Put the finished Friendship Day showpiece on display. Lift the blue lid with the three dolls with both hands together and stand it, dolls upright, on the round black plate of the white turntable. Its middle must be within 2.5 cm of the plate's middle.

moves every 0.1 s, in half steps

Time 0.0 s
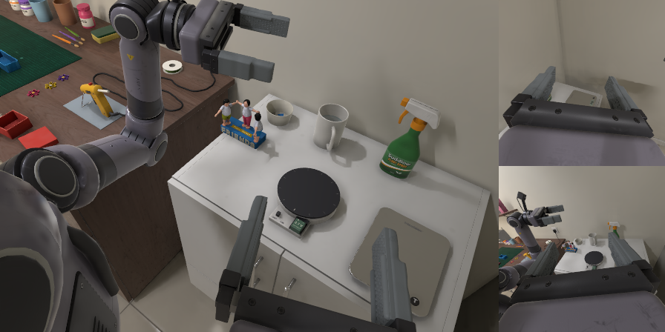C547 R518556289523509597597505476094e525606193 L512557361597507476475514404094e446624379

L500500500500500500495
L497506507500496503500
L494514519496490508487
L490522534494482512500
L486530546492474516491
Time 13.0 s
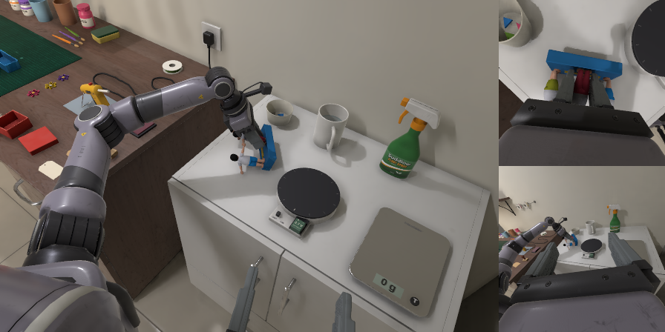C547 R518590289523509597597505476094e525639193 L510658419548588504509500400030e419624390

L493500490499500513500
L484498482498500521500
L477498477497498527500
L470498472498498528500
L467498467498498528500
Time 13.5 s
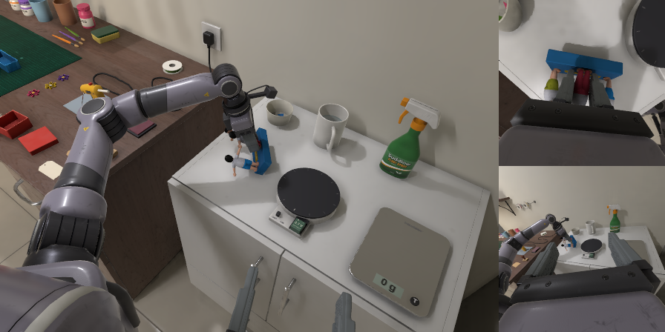C547 R518590289523509597597505476094e525639193 L506657414531595503510500400030e422619391

L463498465496498530500
L461498462498498531500
L461500462496498530500
L461502462496498530500
L463502465496498530500
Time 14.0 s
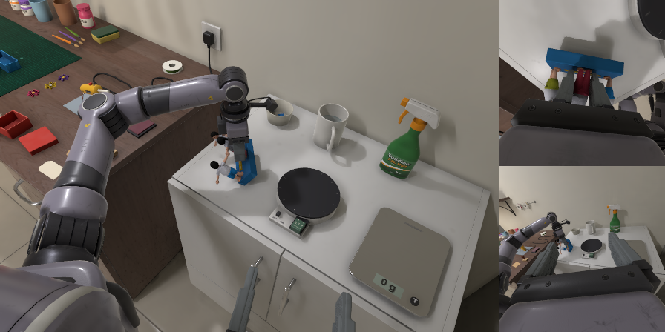C547 R518590289523509597597505476094e525639193 L496657404505600500512500401030e424615391

L464502467496498530500
L469502470496498530500
L474504474496498530500
L487506482496498530500e535468497
L497506490495498528500e548464495
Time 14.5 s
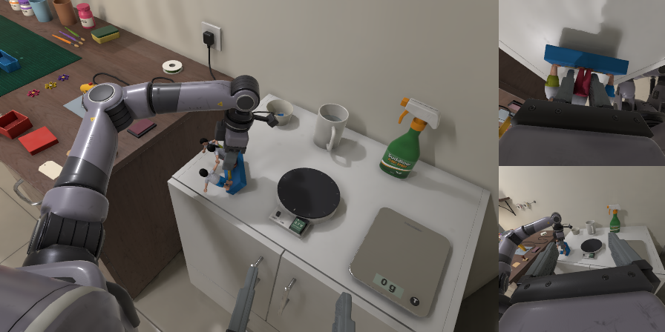C547 R518590289524509597597505476094e525639193 L489657397478598497514500401030e430609390

L507508495495500528500e557460491
L512510499495500528500e564458486
L513514501495500528500e569456480
L512518504497500527500e571464476
L512522504497500527500e575476474
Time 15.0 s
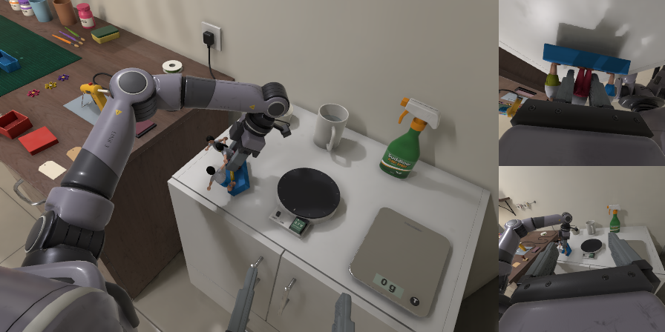C547 R517590289524509597597505476094e525639193 L491656397454588493514499401030e448597386

L511526502497500527500e575486471
L508530501497500527500e574496469
L507530503496500525500e571506469
L504528502496500522500e560514474
L500524503497500517500e542518483
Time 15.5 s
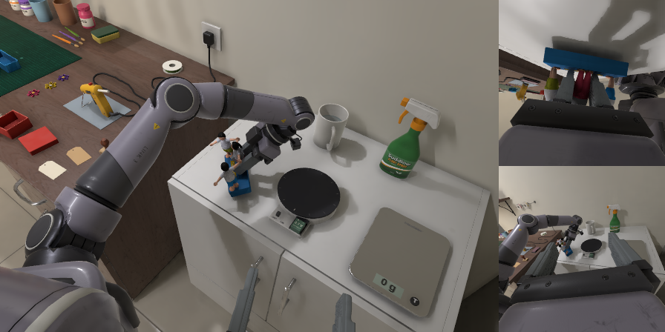C547 R518590289524509597597505476094e525639193 L495658397434574490514500401030e468596377

Le518512494
L497520502500500500500
hold
hold
L504514502
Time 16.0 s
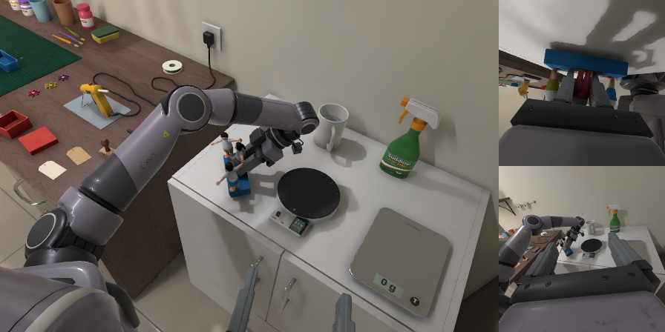C547 R518590289523509597597505476094e525639193 L495659397430570490514500401030e471597375

L511512505
L517514503501498494500
L520516503503496493522
hold
L508516504501498492500
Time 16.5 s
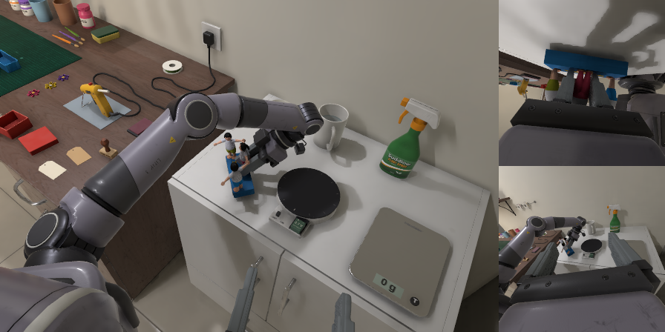C547 R517589289523508597597505476094e525639193 L497659397429569488515499401030e475600374

hold
hold
hold
L502504503
hold
hold
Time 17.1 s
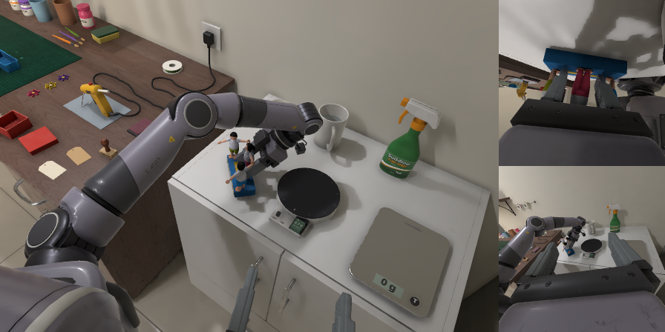C547 R518590289523509597597505476094e525639193 L498660397431571489516500401052e474600374

hold
L512500504503500493500
L525492507502500489500
L535478507503500483500
L542466507503502480500
L545458507503504476500
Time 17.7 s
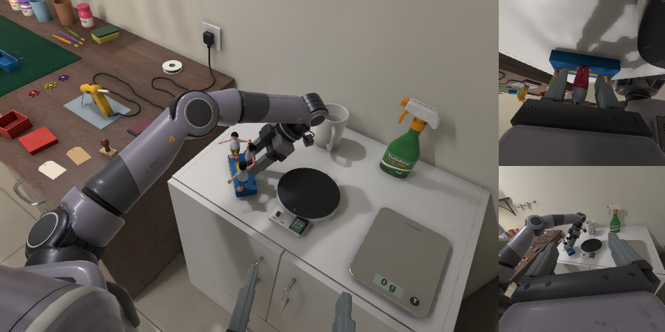C547 R518590289523509597597505476094e525639193 L504656399439578490515500401052e475598373

L541454510500506473500
L531454512496512471500
L519460513493520473500
L510468515490524475500
L508472514488526477500
